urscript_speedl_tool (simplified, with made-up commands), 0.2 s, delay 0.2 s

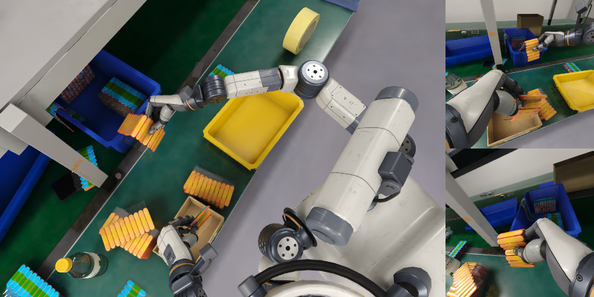R -212 792 358, -51 58 -64, -79 0 62, 0, tips 15 40 124, 22 51 126, 4 54 125, -12 43 120, -27 49 109. L -82 775 97, 33 79 52, 84 0 -54, 0, tips 15 -40 123, 22 -52 125, 5 -53 124, -13 -48 122, -27 -50 109. Camera 1796, -1 94 35, 100 1 0

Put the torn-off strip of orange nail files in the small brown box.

right: speedl(in_tool([0.000, 0.000, 0.000, 0.00, 0.00, 0.00]), a=5)
right: rq_move(255)
right: set_thumb([0.000, 0.000, 0.000])
right: set_index([0.000, 0.000, 0.000])
right: set_middle([0.000, 0.000, 0.000])
right: set_ring([0.000, 0.000, 0.000])
right: set_little([0.000, 0.000, 0.000])
left: speedl(in_tool([-0.083, -0.008, 0.110, -0.23, -0.03, -0.17]), a=5)
left: rq_move(255)
left: set_thumb([0.000, 0.000, 0.000])
left: set_index([0.000, 0.000, 0.000])
left: set_middle([0.000, 0.000, 0.000])
left: set_ring([0.000, 0.000, 0.000])
left: set_little([0.000, 0.000, 0.000])
